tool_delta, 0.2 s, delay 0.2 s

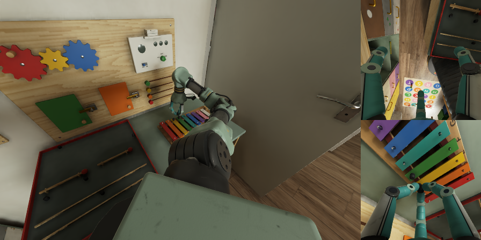R -15 480 609, -6 100 -5, -51 -8 -86, 9, tips 0 -13 146, 10 6 146, -11 6 146. L -565 300 -52, 0 100 0, 27 0 96, 142, tips 0 82 147, 71 -41 147, -71 -41 147. Base. Head -75 41. Camera 591, 0 66 75, 100 0 0

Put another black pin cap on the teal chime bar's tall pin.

R517443521509503500491t500515492i482488488m518489488 L500500500 B500500500 E501500
